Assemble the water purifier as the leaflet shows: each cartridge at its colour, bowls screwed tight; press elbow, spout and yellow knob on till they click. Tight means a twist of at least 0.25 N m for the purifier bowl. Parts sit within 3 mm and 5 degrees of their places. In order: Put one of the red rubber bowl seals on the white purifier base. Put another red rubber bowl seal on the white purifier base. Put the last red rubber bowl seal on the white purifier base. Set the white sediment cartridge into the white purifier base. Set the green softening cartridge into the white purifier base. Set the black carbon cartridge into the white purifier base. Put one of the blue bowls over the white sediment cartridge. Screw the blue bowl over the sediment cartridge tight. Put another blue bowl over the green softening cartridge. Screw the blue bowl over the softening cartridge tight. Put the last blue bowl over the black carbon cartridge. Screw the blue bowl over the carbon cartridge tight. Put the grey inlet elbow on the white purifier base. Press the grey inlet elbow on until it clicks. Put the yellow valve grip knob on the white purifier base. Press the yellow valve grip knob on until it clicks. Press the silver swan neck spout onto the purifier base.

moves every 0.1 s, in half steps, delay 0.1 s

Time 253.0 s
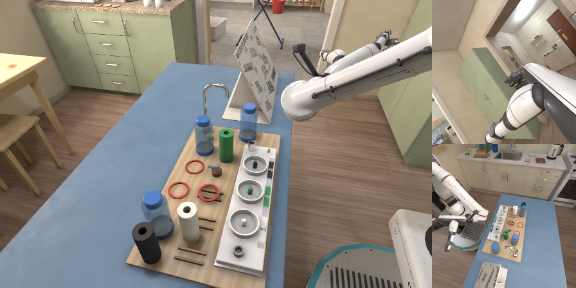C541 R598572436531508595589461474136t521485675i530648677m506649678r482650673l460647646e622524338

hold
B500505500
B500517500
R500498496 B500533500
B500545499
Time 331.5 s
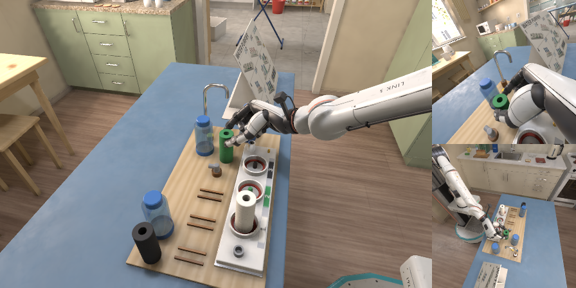C541 R508625399423564494492500600021t521535676i521594678m510562595r486558584l470558576e620524310

R511450476502494501500t502514497m500501496r500501497l500501497
R520446456500488500500
R525452440499484502500m499502498r499502498l500501498
R527462432499480502500
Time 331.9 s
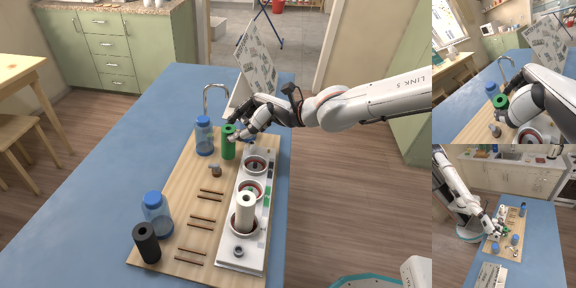C541 R511614393423563490486499599022t521535676i521594678m510563590r486559581l469559573e628521301

R530470423500476500500
R535472414498474499500
R537478411498476499500
R535488414498482499500
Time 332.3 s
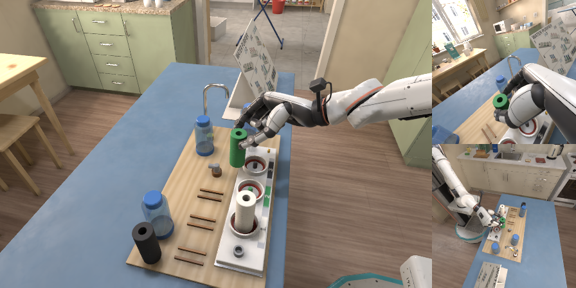C541 R518607375426563478471499596022t521535676i521594678m509564589r485560580l469560572e639519289

R527502428
R520518449497494501500
R510526471
R502524488
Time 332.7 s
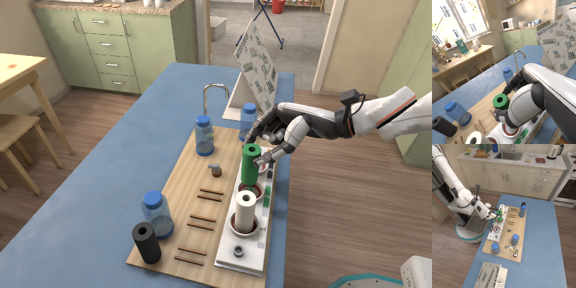C541 R523608361427563473465499594022t521535676i521594678m509564589r485560580l469560572e645520283

R501514498
hold
hold
hold
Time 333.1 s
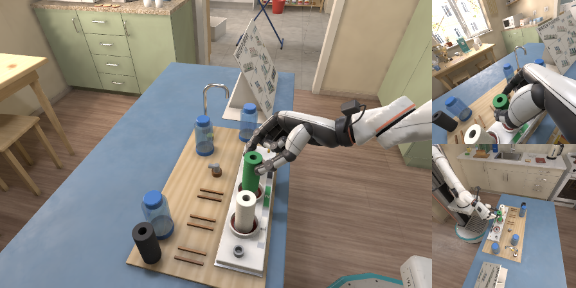C541 R523611361427563472464500593022t521535676i521594678m509564589r485560580l469560572e644519284

R500502500
R500506500
R501508498
R503510499
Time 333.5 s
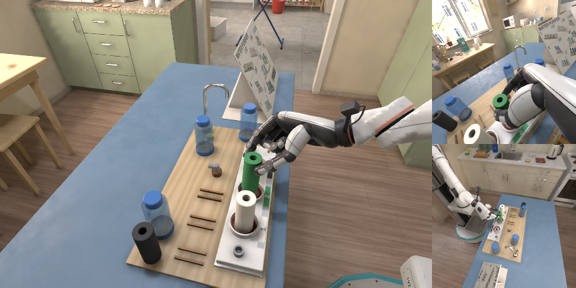C541 R523612361427563472464500593022t521535676i521594678m509564589r485560580l469560572e643519284

R502510501
R502510501
R500512500
R500512500
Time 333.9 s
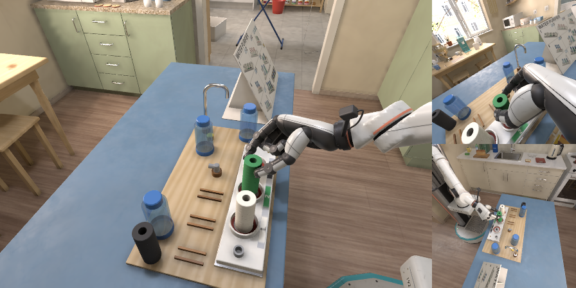C541 R523614361427563472464500593022t521535676i521594678m509564589r485560580l469560572e642519286

R500510500
R503508499
R503508499
R500508500
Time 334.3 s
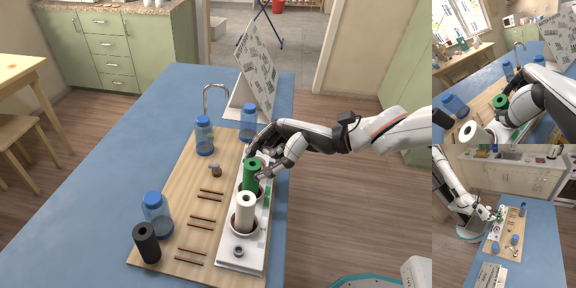C541 R523617361427563472464500593022t521535676i521594678m509564589r485560580l469560572e641519287

R500510500
R500510500
R503510499
R501498498
